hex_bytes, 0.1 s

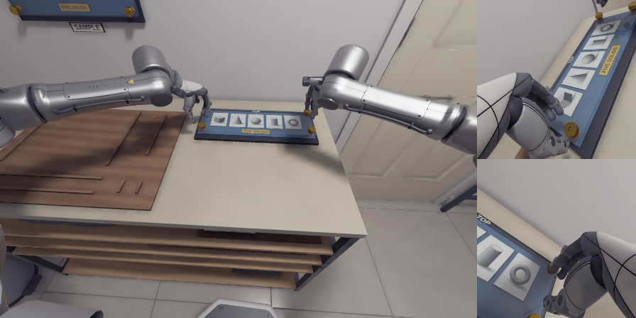R 254 424 602, 1 100 1, 9 -1 100, 34, tips 14 26 134, 26 76 136, 7 76 135, -11 44 71. L -135 432 583, 1 100 0, -60 0 -80, 34, tips 14 -25 134, 25 -76 135, 7 -76 135, -11 -43 71. Base. Camera 508, 0 75 66, 100 0 0

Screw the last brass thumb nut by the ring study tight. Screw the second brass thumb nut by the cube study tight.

8097C47FD7FD807729AB2800800800800800800800800800800800800800800800800800800AB0800800800800800800800800800800800800800800800
